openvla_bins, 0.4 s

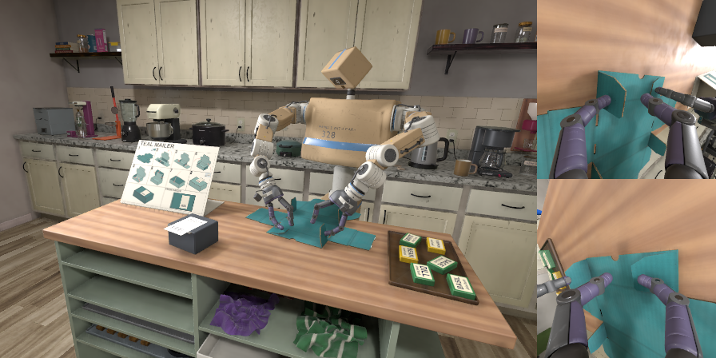R 61 164 1029, 40 90 -17, -61 40 69, 36, tips 0 -29 146, 0 24 146. L 176 158 961, -59 72 36, -76 -65 5, 43, tips 0 29 146, 0 -31 147. Base. Camera 468, 3 -96 -27

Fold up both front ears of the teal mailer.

128 128 128 128 128 128 136 128 128 128 128 130 128 106 138 144 128 128 128 76 128 128 128 128 130 127 128 128 128
